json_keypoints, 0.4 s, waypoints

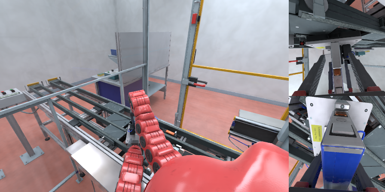R 564 -613 147, 16 -24 -96, 82 57 0, 52. L 492 -507 120, 52 -74 -42, 82 57 1, 56. Head -55 27. Camera 135 -78 704, 51 -73 -46, -82 -57 0
{"right": {"points": [544.3, -584.3, 261.9, 534.6, -634.0, 147.3, 593.5, -592.7, 147.0]}, "left": {"points": [429.6, -418.5, 170.0, 523.5, -485.6, 119.8, 461.2, -529.3, 119.3]}, "head": [-0.961, 0.471]}

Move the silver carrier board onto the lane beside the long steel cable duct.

{"right": {"points": [544.5, -584.9, 261.1, 534.8, -634.2, 146.3, 593.8, -592.9, 146.2]}, "left": {"points": [458.5, -464.8, 153.2, 551.7, -533.8, 104.2, 489.0, -576.6, 104.1]}, "head": [-0.959, 0.474]}
